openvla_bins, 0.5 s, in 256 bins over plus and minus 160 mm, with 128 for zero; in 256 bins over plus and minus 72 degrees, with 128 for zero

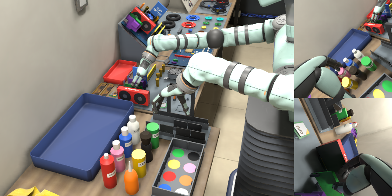R -47 -63 1407, -40 72 57, -34 46 -82, 20, tips 13 23 105, 18 56 106, 3 56 105. L 78 41 978, 9 82 57, 94 12 -33, 81, tips 13 10 103, 18 -89 104, 3 -90 105. Base. Camera 841, -4 -81 -58

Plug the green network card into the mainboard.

128 136 134 128 128 128 21 128 134 128 128 121 128 128 123 128 128 128 128 128 128 128 255 128 128 128 128 128 128 128 128 128 128 128 128
